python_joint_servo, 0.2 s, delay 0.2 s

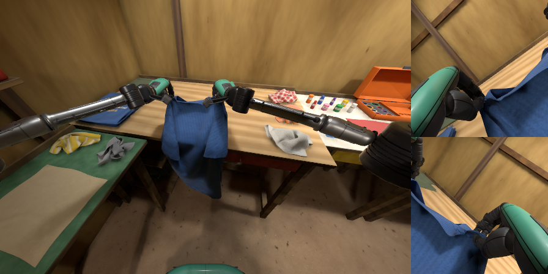R joints 87 34 -85 88 13 -41 73, 716 -47 994, 59 15 -79, 77 20 61, 0, tips 17 46 121, 20 61 126, 3 60 125, -13 55 121, -28 56 109. L joints 91 45 -89 84 25 -24 64, 738 156 989, 57 -17 -80, -77 23 -60, 0, tips 15 -49 120, 17 -56 125, 3 -57 126, -13 -49 121, -28 -51 109. Torso joints 226. Base. Head 0 34. Camera 152 0 1282, 73 0 -68, 0 -100 0
right.servo_j([1.524, 0.589, -1.476, 1.533, 0.235, -0.721, 1.276])
right.gripper.move(0.000)
right.move_thumb(0.017, 0.046, 0.121)
right.move_index(0.020, 0.061, 0.126)
right.move_middle(0.003, 0.060, 0.125)
right.move_ring(-0.013, 0.055, 0.121)
right.move_little(-0.028, 0.056, 0.109)
left.servo_j([1.580, 0.790, -1.546, 1.459, 0.432, -0.423, 1.120])
left.gripper.move(0.000)
left.move_thumb(0.015, -0.049, 0.120)
left.move_index(0.017, -0.056, 0.125)
left.move_middle(0.003, -0.057, 0.126)
left.move_ring(-0.013, -0.049, 0.121)
left.move_little(-0.028, -0.051, 0.109)
torso.move(0.226)
base.move(0.000, 0.000, 0.000)
head.move(0.000, 0.602)

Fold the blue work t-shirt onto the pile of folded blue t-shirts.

right.servo_j([1.484, 0.509, -1.462, 1.304, 0.155, -0.540, 1.294])
right.move_thumb(0.019, 0.070, 0.108)
right.move_index(0.020, 0.040, 0.118)
right.move_middle(0.004, 0.051, 0.121)
right.move_ring(-0.013, 0.054, 0.121)
left.servo_j([1.493, 0.646, -1.471, 1.239, 0.298, -0.351, 1.162])
left.move_thumb(0.019, -0.069, 0.109)
left.move_index(0.020, -0.037, 0.117)
left.move_middle(0.004, -0.046, 0.121)
